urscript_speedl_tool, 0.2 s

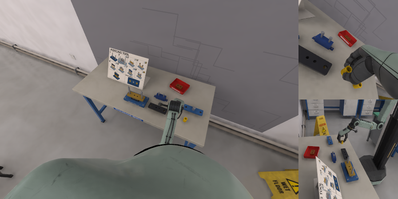R 193 815 490, 0 100 1, 50 -1 87, 19, tips 20 38 149, 31 76 150, 8 76 150, -13 50 69. Base. Camera 1713, 0 81 59, 100 0 0

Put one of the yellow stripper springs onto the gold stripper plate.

speedl(in_tool([0.158, -0.004, -0.154, 0.02, -0.02, -0.04]), a=5)
rq_move(247)
set_thumb([0.002, 0.017, -0.007])
set_index([0.000, -0.005, -0.003])
set_middle([0.001, -0.010, -0.005])
set_ring([-0.003, 0.008, -0.006])
set_base([0.000, 0.000, 0.00])
